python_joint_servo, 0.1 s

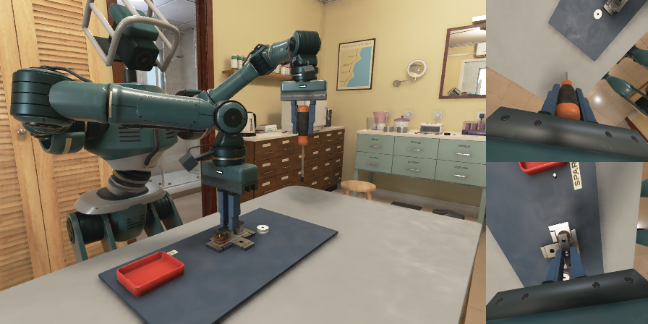R joints 99 17 -101 79 -80 83 -30, 512 -53 50, 0 0 -100, -100 -1 0, 13. L joints 136 32 -130 81 -52 86 149, 507 221 218, 2 0 -100, -91 -41 -2, 29. Torso joints 330. Base. Camera 905 -434 279, -67 72 -19, 73 68 0
right.servo_j([1.732, 0.304, -1.771, 1.386, -1.389, 1.453, -0.523])
right.gripper.move(0.013)
left.servo_j([2.371, 0.556, -2.262, 1.422, -0.903, 1.497, 2.598])
left.gripper.move(0.029)
torso.move(0.330)
base.move(0.000, 0.000, 0.000)

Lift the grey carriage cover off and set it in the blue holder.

right.servo_j([1.738, 0.305, -1.767, 1.386, -1.385, 1.460, -0.524])
right.gripper.move(0.000)
left.gripper.move(0.000)
